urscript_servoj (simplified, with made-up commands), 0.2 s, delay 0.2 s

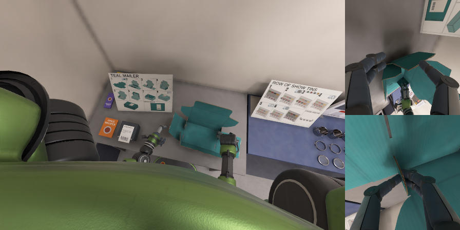R joints 3 -20 95 -29 -58 -63, 405 -243 59, 46 24 -86, 8 95 31, 0, tips 0 -8 143, 12 3 146, -12 8 146. L joints -47 -42 100 -118 -40 -37, 303 127 124, 62 -27 -74, 77 1 64, 71, tips 0 45 145, 12 -43 147, -12 -43 147. Torso joints 821. Base. Camera 86 15 1002, 37 9 -92, 24 -97 0
right: servoj([0.0450, -0.3464, 1.6559, -0.4985, -1.0170, -1.1020])
right: rq_move(255)
right: set_thumb([0.000, -0.008, 0.143])
right: set_index([0.012, 0.003, 0.146])
right: set_middle([-0.012, 0.008, 0.146])
left: servoj([-0.8245, -0.7348, 1.7399, -2.0582, -0.7000, -0.6371])
left: rq_move(112)
left: set_thumb([0.000, 0.045, 0.145])
left: set_index([0.012, -0.043, 0.147])
left: set_middle([-0.012, -0.043, 0.147])
set_torso([0.821])
set_base([0.000, 0.000, 0.0000])

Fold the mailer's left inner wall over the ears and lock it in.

right: servoj([0.0442, -0.3414, 1.6444, -0.4951, -1.0234, -1.1053])
right: set_thumb([0.000, 0.013, 0.133])
right: set_index([0.012, -0.027, 0.124])
right: set_middle([-0.012, -0.016, 0.133])
left: servoj([-0.5423, -0.6426, 1.5738, -2.3822, -0.4056, -0.3781])
left: rq_move(111)
left: set_index([0.012, -0.044, 0.147])
left: set_middle([-0.012, -0.044, 0.147])
